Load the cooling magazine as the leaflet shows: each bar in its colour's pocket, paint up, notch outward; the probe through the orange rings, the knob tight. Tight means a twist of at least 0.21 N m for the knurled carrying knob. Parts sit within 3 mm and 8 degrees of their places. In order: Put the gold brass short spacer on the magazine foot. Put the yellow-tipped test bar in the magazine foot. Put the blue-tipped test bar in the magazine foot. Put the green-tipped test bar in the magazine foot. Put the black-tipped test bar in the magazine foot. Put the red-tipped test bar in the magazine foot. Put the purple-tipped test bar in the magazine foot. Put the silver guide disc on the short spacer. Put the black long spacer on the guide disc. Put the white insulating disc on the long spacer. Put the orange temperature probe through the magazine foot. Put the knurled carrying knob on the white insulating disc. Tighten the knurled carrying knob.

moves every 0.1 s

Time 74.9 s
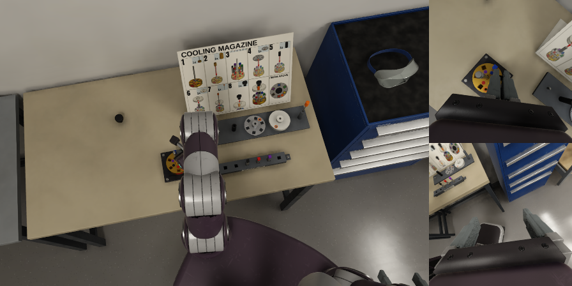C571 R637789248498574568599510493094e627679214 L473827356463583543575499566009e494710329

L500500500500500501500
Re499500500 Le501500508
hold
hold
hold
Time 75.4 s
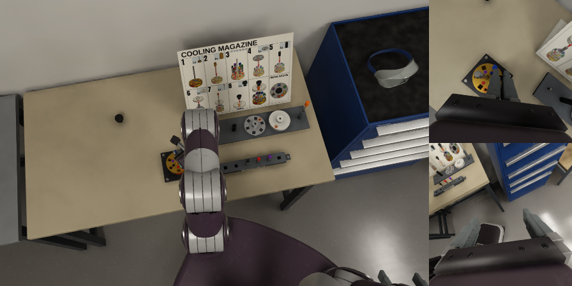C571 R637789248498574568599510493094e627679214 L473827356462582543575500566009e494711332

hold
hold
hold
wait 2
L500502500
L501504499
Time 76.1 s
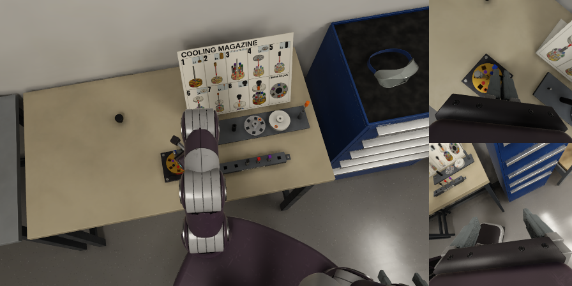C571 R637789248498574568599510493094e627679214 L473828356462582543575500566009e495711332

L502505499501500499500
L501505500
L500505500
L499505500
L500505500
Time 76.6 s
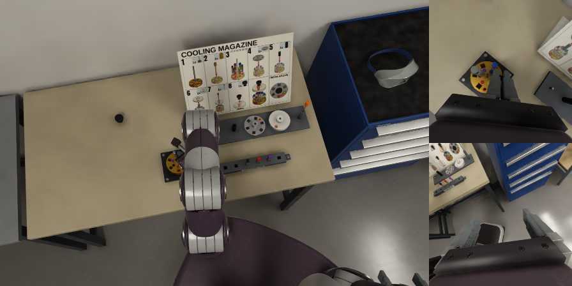C571 R637789248498574568599510493094e627679214 L473831356463582543575499566009e495714333

L500505500
L500505500
hold
L500500500
hold
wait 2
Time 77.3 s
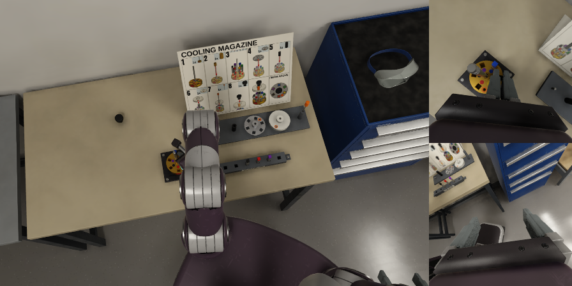C571 R637789248498574568599510493094e627679214 L473833356463582543575499566009e495716333

hold
hold
L500500500500500500510
L500500500500500500507
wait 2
L499499500
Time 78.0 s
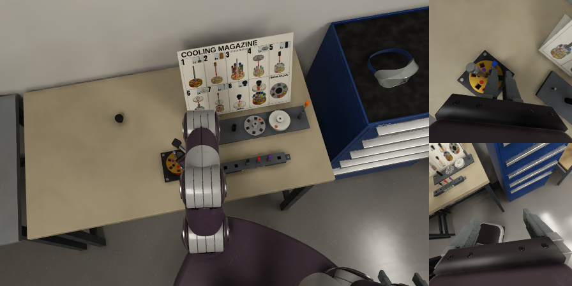C571 R637789248498574568599510493094e627679214 L473833356463582543575499566016e495716333

hold
hold
L500498500
L501489500
L505481499500501500503
L524485498500506500500
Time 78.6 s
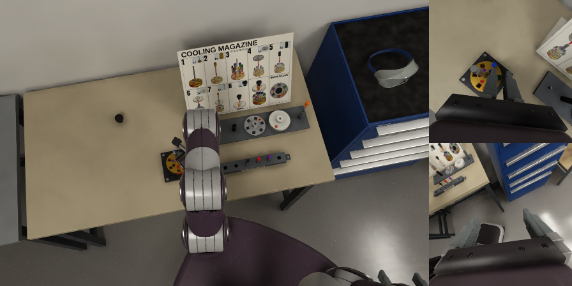C571 R637789248498574568599510493094e627679214 L474828356463582544576499565019e496712332

L544494497500512500500
L556500496500515500500
L560502497500516500503
L560503496500517500500
L559503496500517500500
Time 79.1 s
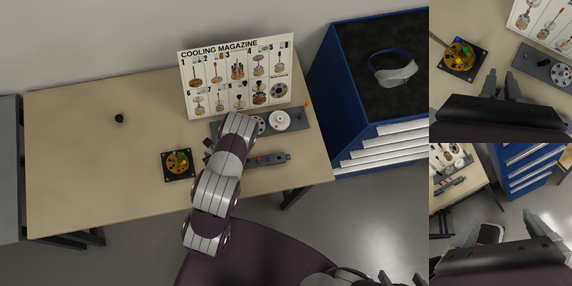C571 R637789248498574568599510493094e627679215 L503827354475582552590500544022e519711328

L557503496500515499500
L555503496500513499504
L547502496500511499500
L537502497500509499500
L525502498500506500500
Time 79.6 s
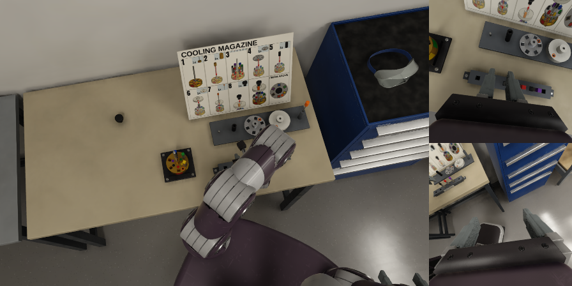C571 R637789248498574568599510493094e626679214 L530829352487581556597500523026e538712319

L515501499500503500500
L507500499
L502499500500501499500
hold
L499500500
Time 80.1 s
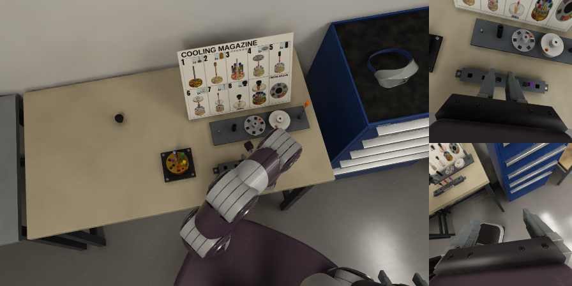C571 R637789248498574568599510493094e627679214 L535829352488581557598500520026e541713318

hold
hold
hold
L500509500500500500497
Re501500500 L501517499500500500491e502518500
L500518499
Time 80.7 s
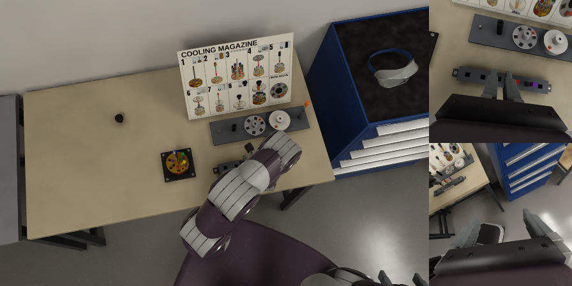C571 R637789248498574568599510493094e627679214 L535834351488581557598500520017e542717318

L499513499
L499507500
L499502500
hold
hold
hold
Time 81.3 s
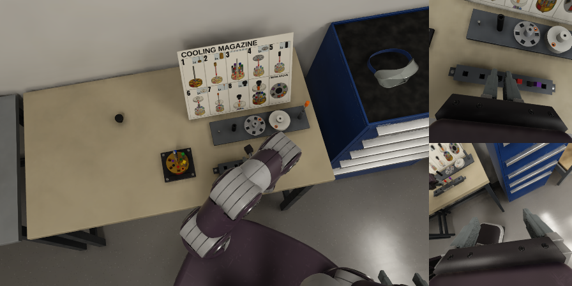C571 R637789248498574568599510493094e627679214 L535837351488581557598500520017e542720318

L499500501500500500483
hold
L499500500
hold
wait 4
L499491500
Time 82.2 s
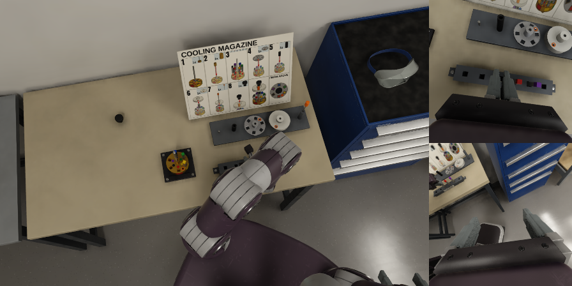C571 R637789248498574568599510493094e627679214 L535837351488581557598500520009e542721318

L498481500
L496476499500501499500
L492477498500503498500
L485482497499506497500
L477488496499508496500
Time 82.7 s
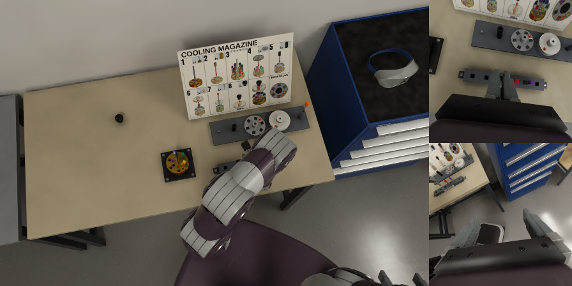C571 R637789248498574568599510493094e627679214 L532826350494582557599498515009e536709317

L466494492498509495500
L458499489496510493500
L455501487495508492500
L456501487494504492500
L458500488496502492500
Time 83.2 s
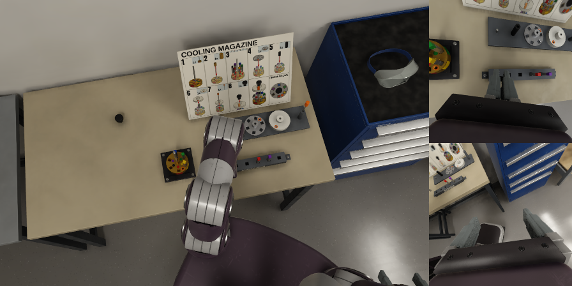C571 R637789248498574568599510493094e627679214 L510825345512585551599486501009e505707325

L460500490498500491500
L460499491501500492500
L459499493503500493500
L457499493505503494500
Re501500500 L455499494508507497500e440507463
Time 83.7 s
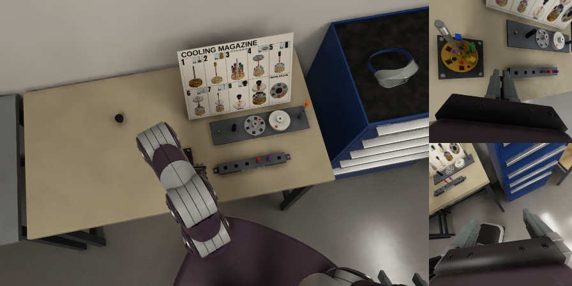C571 R637789248498574568599510493094e627679214 L488825340525581552596472498009e467709318

L453499496510516502500e452505462
Re499500501 L456500498510524507500e467504469
Re500500500 L464501505508532510500e485504484
Re502500499 L474503511506536512500e497504499
Re502500499 L484504515504534512500e501504511
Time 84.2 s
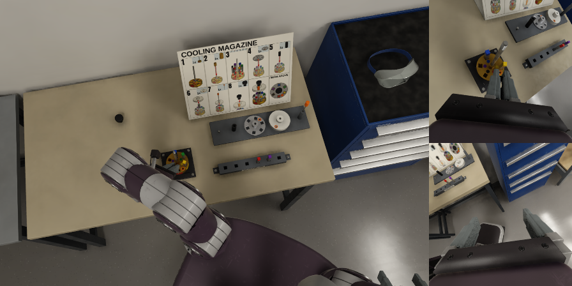C571 R636789248498574568599509493094e627679214 L466825341540577549585487450009e452712306

L491503516503528510500
L495503512502519508500
L497504507502511505500
hold
L500500501501501501500
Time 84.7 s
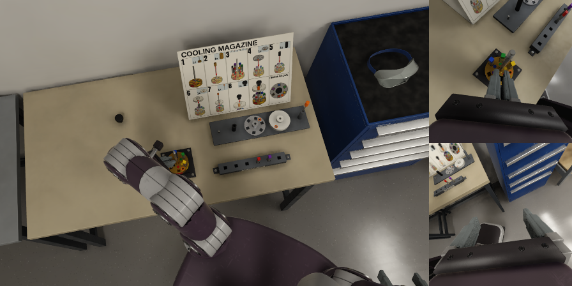C571 R637789248498574568599510493094e627679214 L463827346545581538566499425009e452714311

hold
hold
hold
hold
L501499499
hold
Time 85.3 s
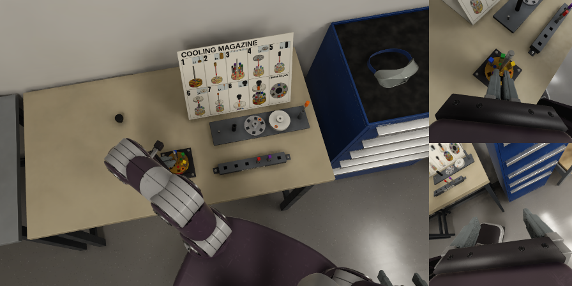C571 R637789248498574568599510493094e627679214 L463827346544581539566500425009e452714311

L501500500
hold
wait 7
L500500500
L499502499500500501500
L498504498
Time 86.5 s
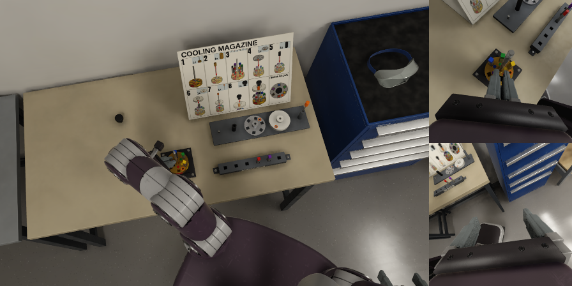C571 R637789248498574568599510493094e627679214 L463828346544581539566500425009e452714311

L498504497500500501500
L499505498
L500505500
L501506500
Re501500500 L501505500e502506498
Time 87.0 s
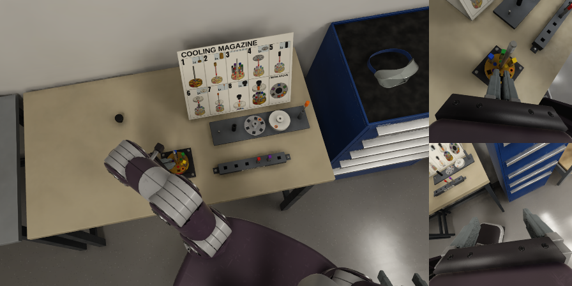C571 R637789248498574568599510493094e627679214 L463831345543582539566501425009e452717311

Re502500500 L501505500e503506498
Re502500499 L501504500e502505499
hold
hold
L501500500500500500510
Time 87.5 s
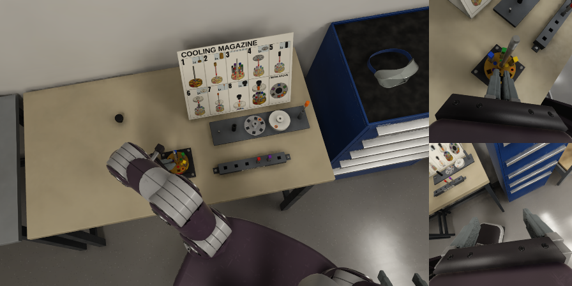C571 R637789248498574568599510493094e628679214 L463833345543582539566501425009e452719311

L501500500500500500507
hold
hold
L500500500
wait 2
L501489500
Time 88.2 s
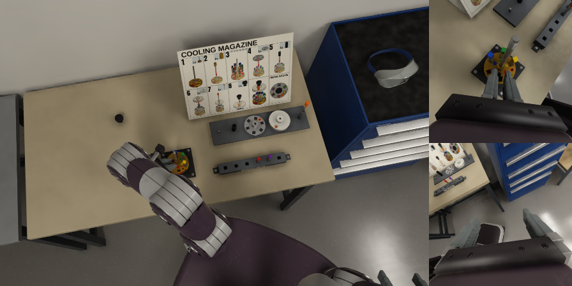C571 R637789248498574568599510493094e628679214 L463833345543582539566501425016e452719311

L505479498499499499500
L520482491498498499500
Re501500500 L537491484498498498503e527490489
L551497485496500497500e534497492
L558500490495505496503e534499504
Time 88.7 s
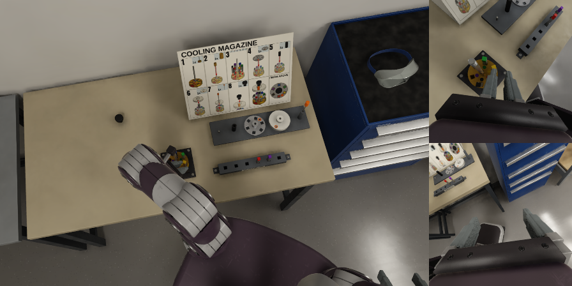C571 R636789248498574568599510493094e628679214 L477826340544582537568496426019e463712307

L561502498495510496500e533501516
L561502504495515497500e535502522
L559502510498517499500
L559502513500518500503
L559502513502517501500
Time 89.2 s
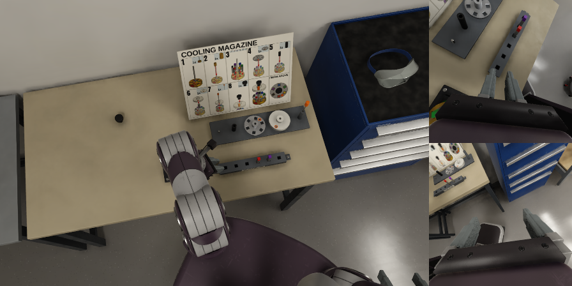C571 R637789248498574568599510493094e627679214 L510828343553583518546490412023e484712318

L558502514504516501500
L556501514505514499500
L553501514505512499503
L545501512504509499500
L536500510503506498500
